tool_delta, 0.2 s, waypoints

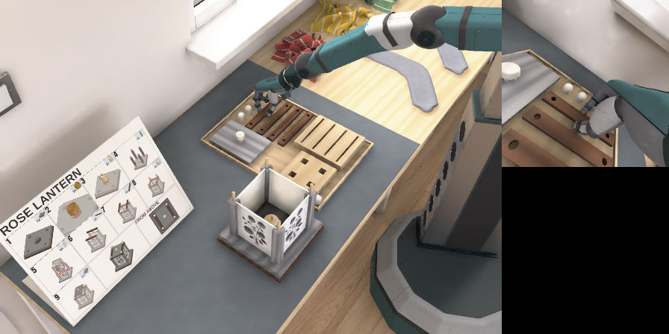R 32 1176 1195, -10 99 -14, -79 0 61, 8, tips 15 30 124, 15 63 125, 7 44 66. Base. Camera 1197, -1 77 64, 100 1 0

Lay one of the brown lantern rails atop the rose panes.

R512488480500500498492t501504499i501496499m500500499 B500500500
